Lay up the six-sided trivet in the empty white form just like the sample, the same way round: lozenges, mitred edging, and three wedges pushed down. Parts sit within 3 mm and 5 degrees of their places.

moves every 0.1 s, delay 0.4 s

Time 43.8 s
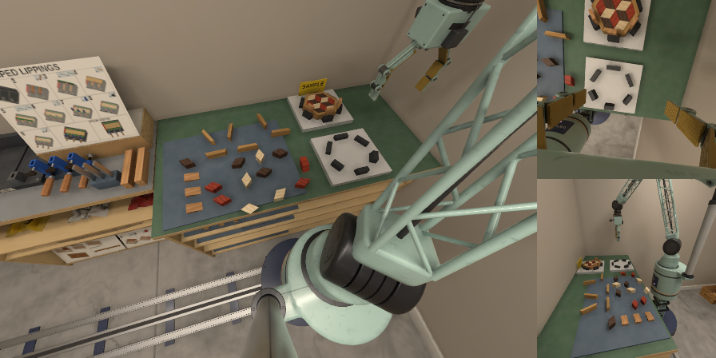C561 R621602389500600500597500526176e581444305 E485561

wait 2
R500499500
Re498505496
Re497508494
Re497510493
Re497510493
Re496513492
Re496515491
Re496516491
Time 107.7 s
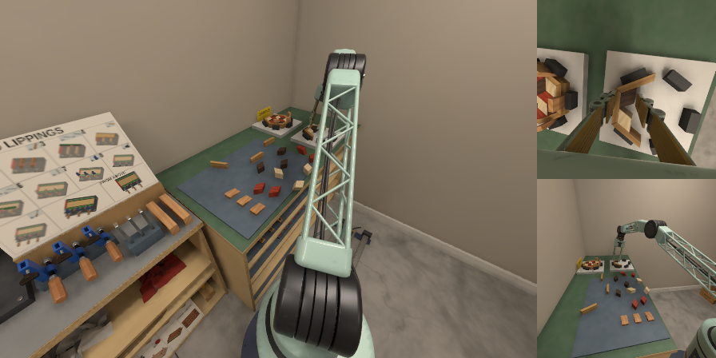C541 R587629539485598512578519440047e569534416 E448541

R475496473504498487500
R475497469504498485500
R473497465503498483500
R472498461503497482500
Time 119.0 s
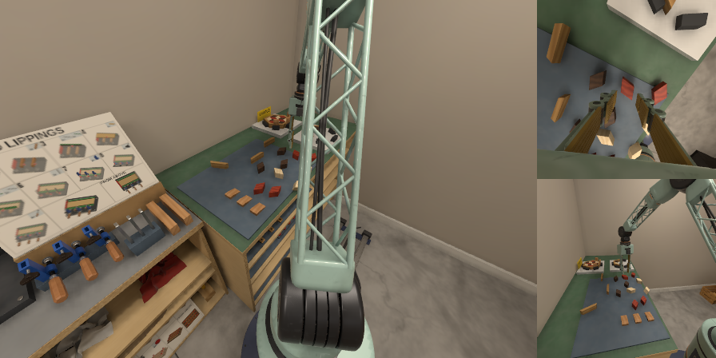C541 R546627462497600493595500470049e540475372 E448541

hold
hold
R501505501
R502510502
R502515502
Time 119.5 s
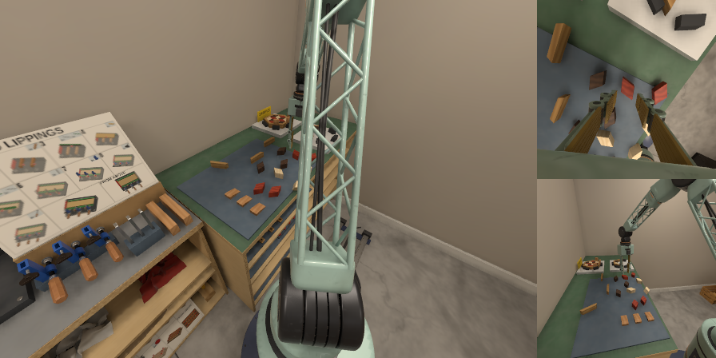C541 R546627462498600494595500470049e540474372 E448541

R501517500
R500516500
R500512500
R500508500
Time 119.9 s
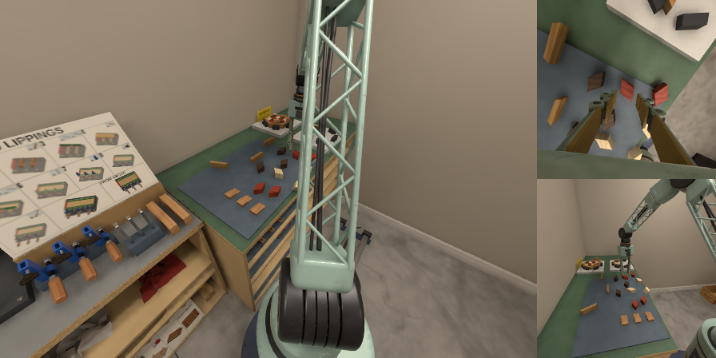C541 R547631463498600493595500470049e540476374 E448541

R500504500
R499502500
hold
R500500500500500500481
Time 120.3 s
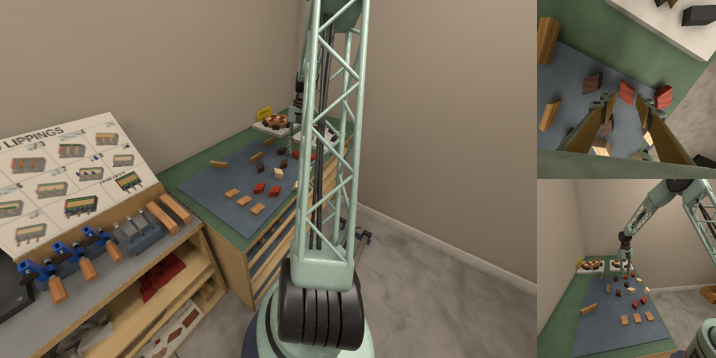C541 R547637463498600493595500470049e541478377 E448541

hold
hold
hold
hold
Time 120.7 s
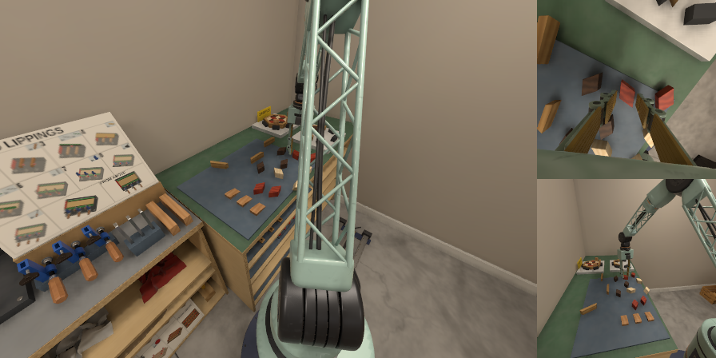C541 R546637463498600493595500470049e540479377 E448541

hold
R500500500500500500494
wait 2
R500494500
R500487500
R500478499
R501474502500498500500
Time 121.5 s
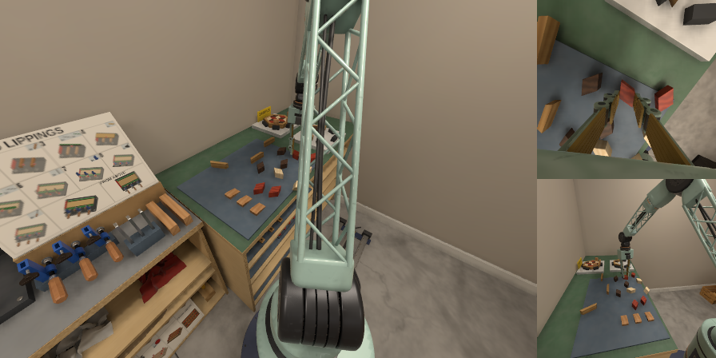C541 R547637463498600493595500470035e541479377 E448541

R508471512500494501500
R516474523499491502500
R524483534499489503500
R528491541501488503500
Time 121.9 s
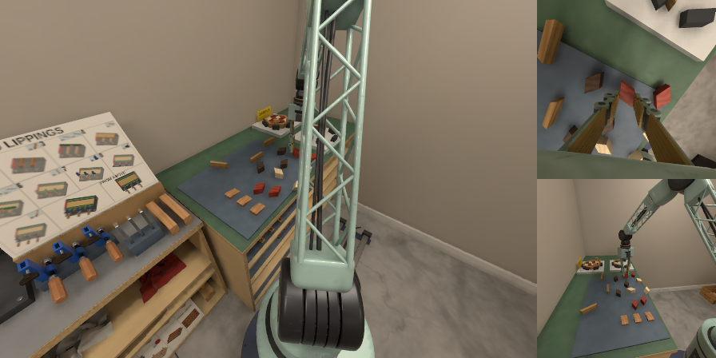C541 R547629463498600494596500471035e540475373 E448541

R530496544502487502500
R530499544502487502500
R531501544503487502500
R531502544503487502500
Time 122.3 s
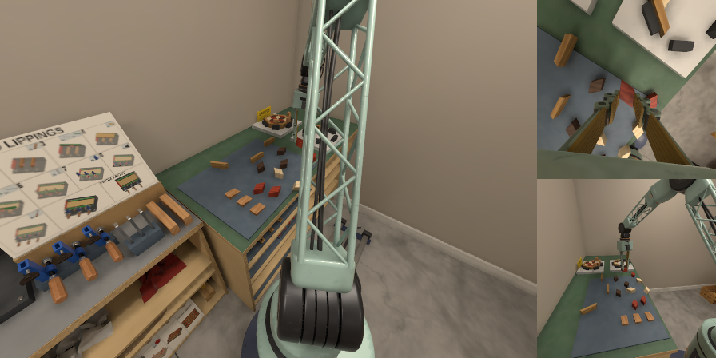C541 R556620476495600493599504487035e546481379 E448541

R530502544504487502500
R530503544504487502500
R530503544504488502500
R530504544503488502500
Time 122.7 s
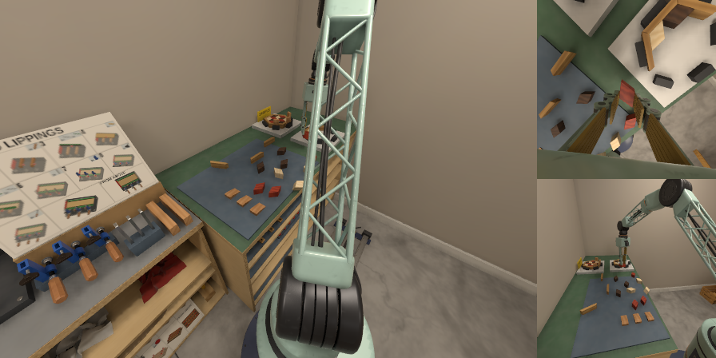C541 R569619496493599492599508507035e554495393 E448541

R528506540503488502500
R524507535503490502500
R517507525503493501500
R510508515503496500500
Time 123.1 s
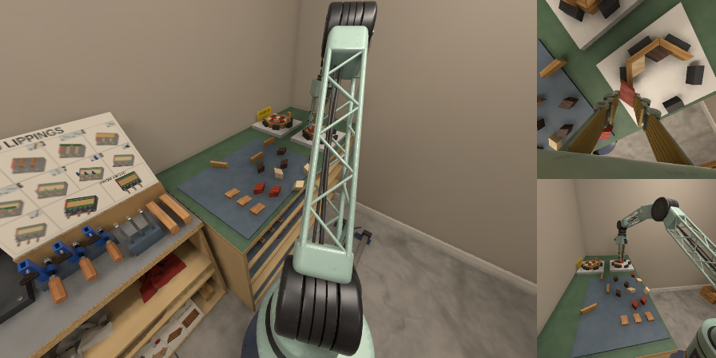C541 R580619512490599493596511524035e563516407 E448541

R504505506502498500500
R501502502
hold
hold
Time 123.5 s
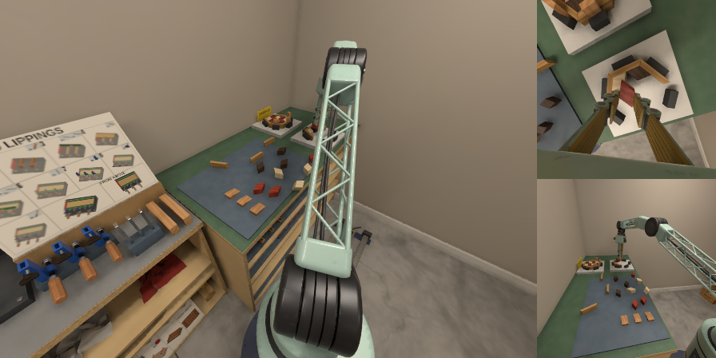C541 R589621525488599494592513537035e569534416 E448541

hold
R501503502
R501506503
R501512502
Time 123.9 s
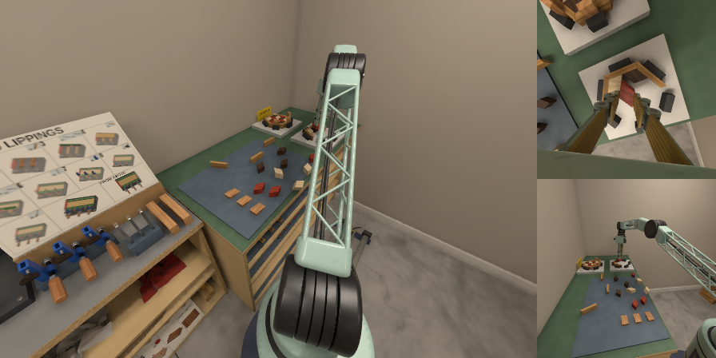C541 R590622526489599495592512538035e569534416 E448541

R500516501
R500517501
R499515501
R497510502501500499500
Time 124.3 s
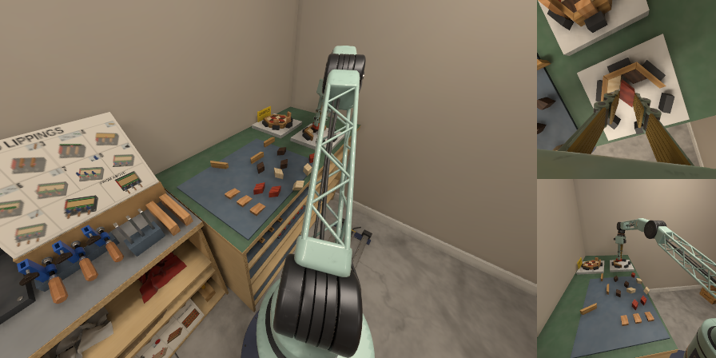C541 R590624527488599495592513538035e569536417 E448541

R496506503
R496503503
R496502503
hold
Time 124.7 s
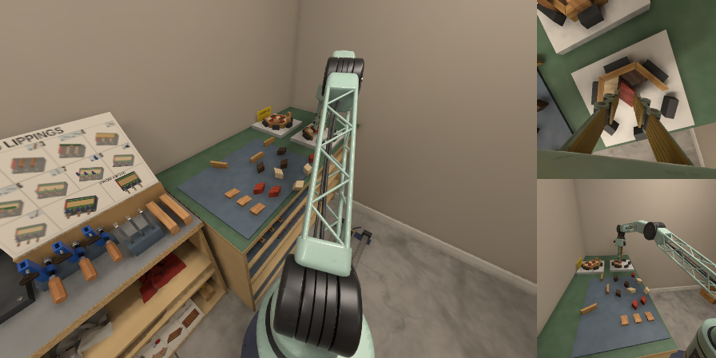C541 R589631528489599495592512538035e569538418 E448541

hold
hold
R500500500500500500512
hold
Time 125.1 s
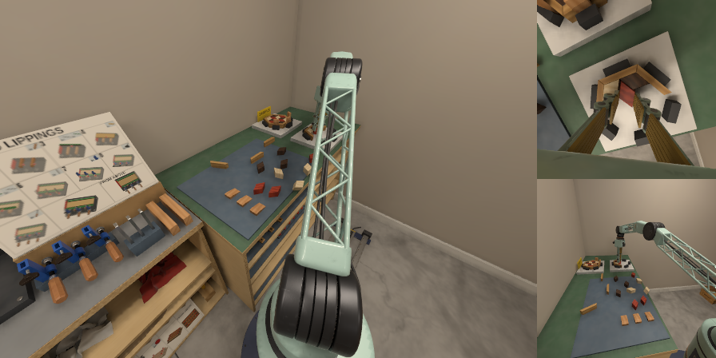C541 R588632529489599496592512538035e568538418 E448541

R500500500
hold
R500500498
R499500496
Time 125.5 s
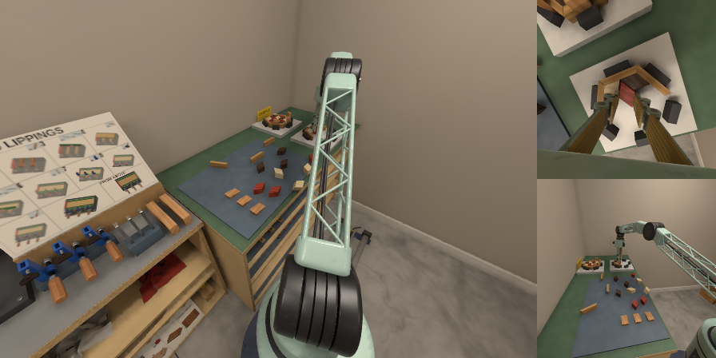C541 R588632529489599496592512538047e568538418 E448541

R497499497
R493499500
R493500502
R496500501
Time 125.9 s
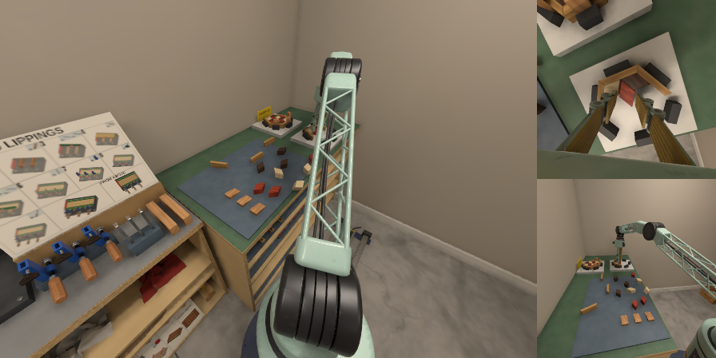C541 R588632528489599495592512538047e568537418 E448541

hold
hold
hold
R502499501
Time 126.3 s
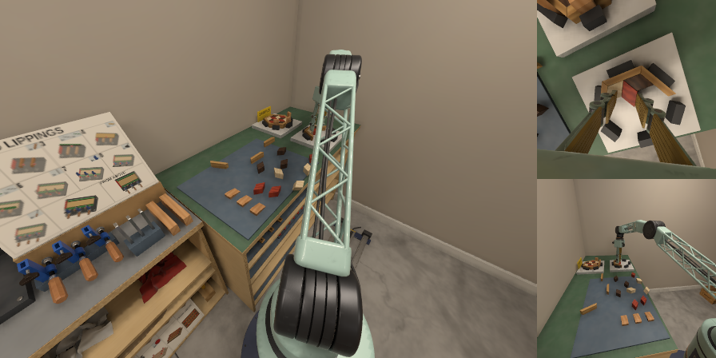C541 R585632528490599496592511538047e566536418 E448541

R504497501
R503492500
R500488499
R494484494500501500500
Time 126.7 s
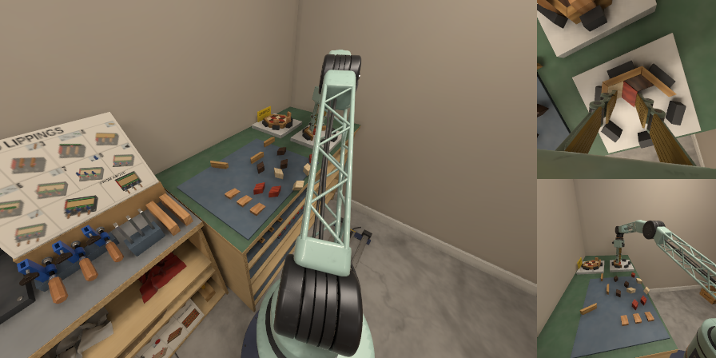C541 R585632528489599496592511538047e567536418 E448541

R488483488
R478486478500501499500
R471493470
R466496464500501498500
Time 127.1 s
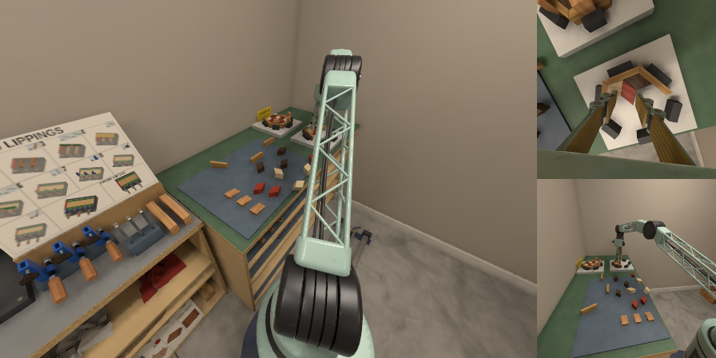C541 R585627527489599496592512538047e566533416 E448541

R465497463500502498500
R464498463500502499500
R465498463499502499500
R464498462
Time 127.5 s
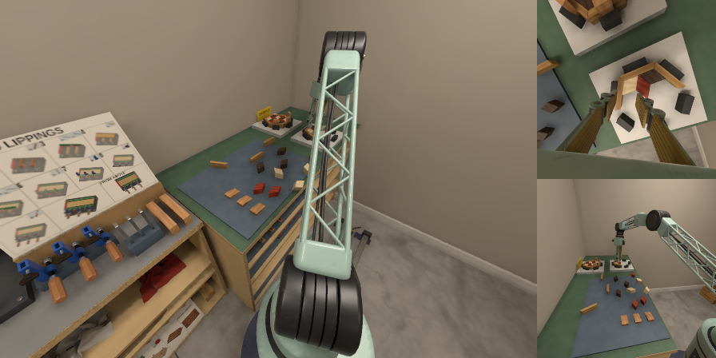C541 R576624517490599496593510536047e559512405 E448541

R464498463499501499500
R465499463499502499500
R464499463
R464499463498501499500
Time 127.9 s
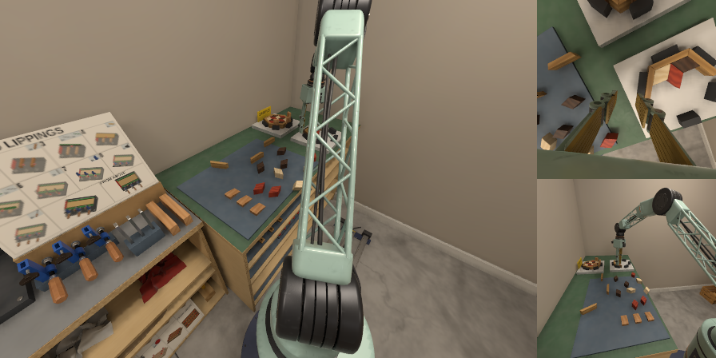C541 R558624498493600498594508533047e549493392 E448541

R464499463498502499500
R464499463
R464500463499501500500
R464500463499502500500
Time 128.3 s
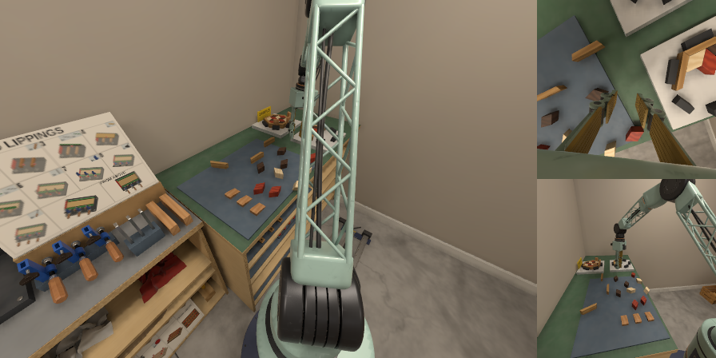C541 R544623483495600499595505531047e539481380 E448541

R464499463499502499500
R464499463
R464500463498501500500
R465501464498502500500
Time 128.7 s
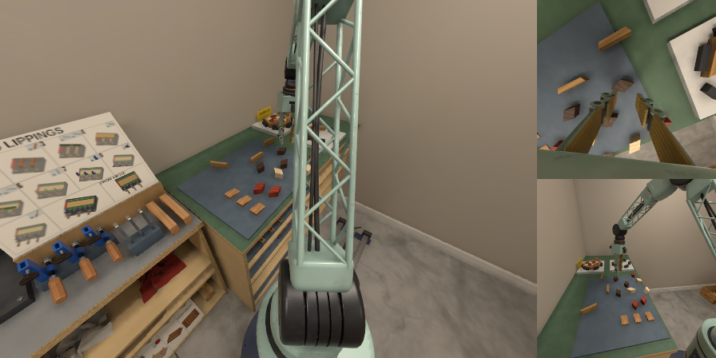C541 R528624467497600500596503529047e530471368 E448541

R464502464499502500500
R467503466499502500500
R471505470
R479507479498501500500
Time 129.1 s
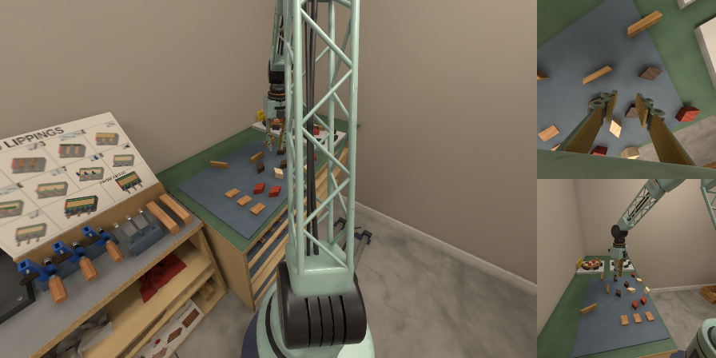C541 R511624448499600501597501526047e522464357 E448541

R488507488
R495506496
R499502499
hold
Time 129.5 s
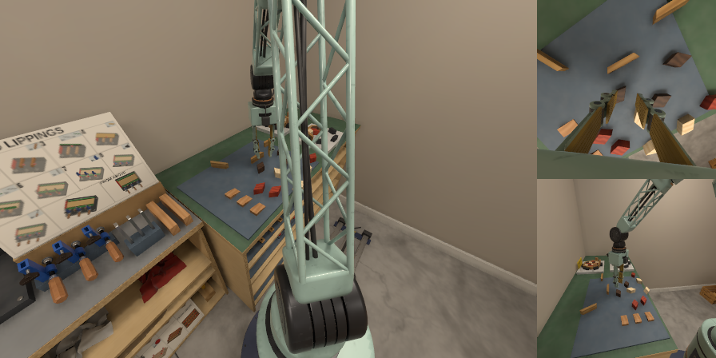C541 R499625436500600501597499524047e516461349 E448541

hold
hold
R500505502
R501509503
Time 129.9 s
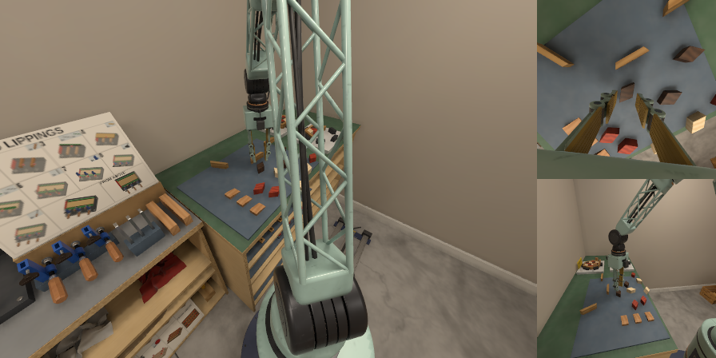C541 R497627433501600500597499523047e515461350 E448541

R501515502
R500516500
R500516500
R500513500
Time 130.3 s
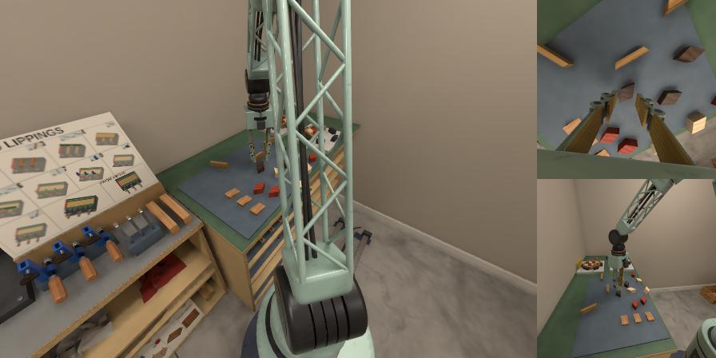C541 R497629434500600500597500523047e515462352 E448541

R500508500
R500504500
hold
R500501500
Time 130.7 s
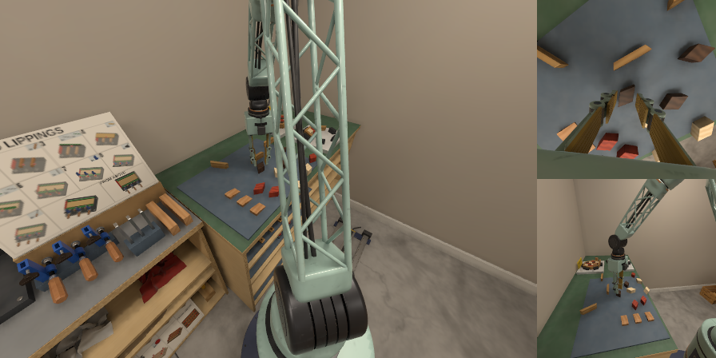C541 R497636434500600499597500523047e514465356 E448541

R500500500501500501483
R500500500
R500500500500500500500
hold
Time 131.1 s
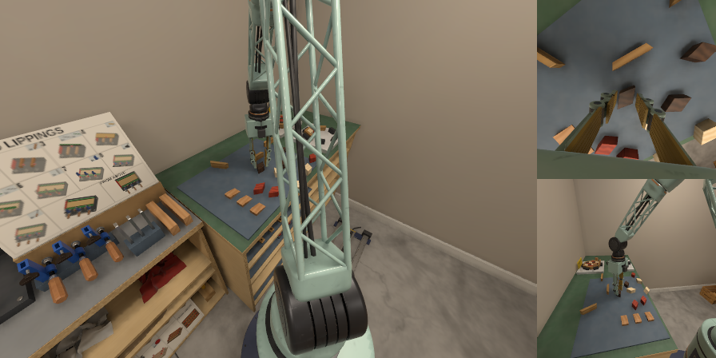C541 R497637434500600500597500523047e514465357 E448541

hold
hold
R500500500500500500494
hold
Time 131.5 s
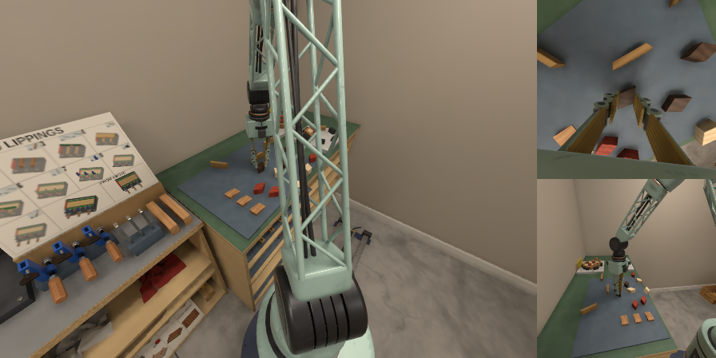C541 R497637434500600500597500523035e514465357 E448541

hold
R500494500
R500487500
R500478500
R502474502500501500500
R511472509500504501500
R521474519500508501500
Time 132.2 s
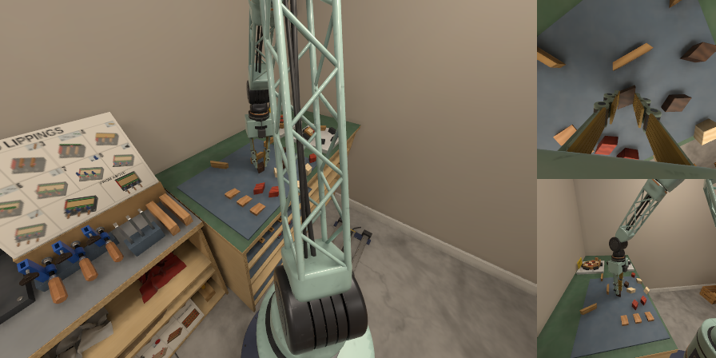C541 R497635434500600500597500523035e514464355 E448541

R530481528500510502500
R536490534501510502500
R539496536502510501500
R539498536502511501500
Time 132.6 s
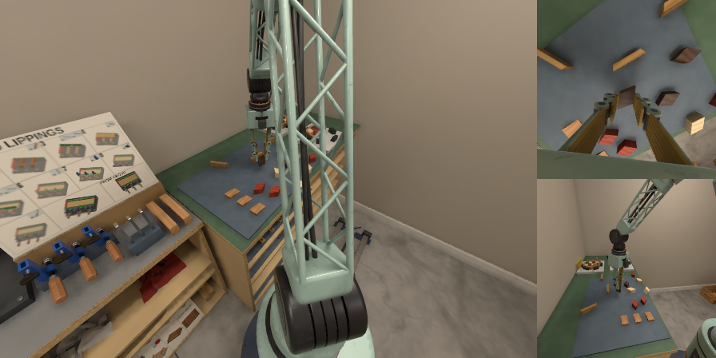C541 R501624437499600501598501519035e519461350 E448541

R539500536502511501500
R540502536502511501500
R539501536503511501500
R539500536503511501500
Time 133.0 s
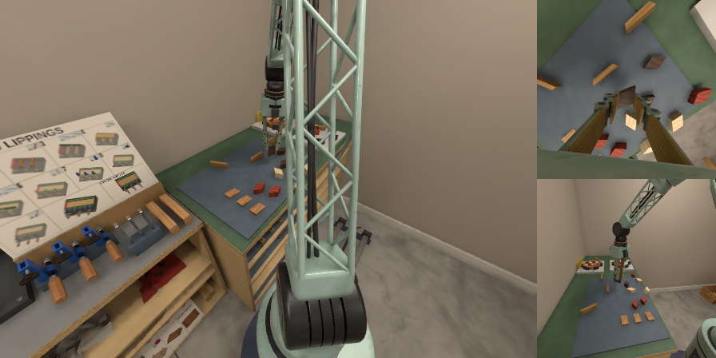C541 R516619452495600502600505504035e527464357 E448541

R539501536502511501500
R540502536502510501500
R539502536502510501500
R539501536503511501500
